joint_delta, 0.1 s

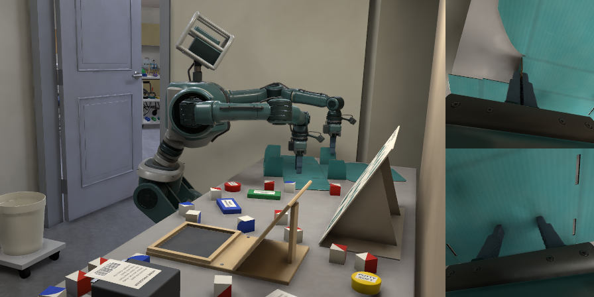R joints 95 10 -102 86 -85 79 -106, 454 14 775, 1 0 -100, 2 -100 0, 60. L joints 98 20 -105 54 103 -85 34, 609 170 827, 1 1 -100, 1 -100 -1, 2. Torso joints 245. Base. Camera 316 -1852 1218, -9 98 -19, 99 10 3

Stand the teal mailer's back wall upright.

R493500494498494492504499 L521528495567507495534502 B500500500
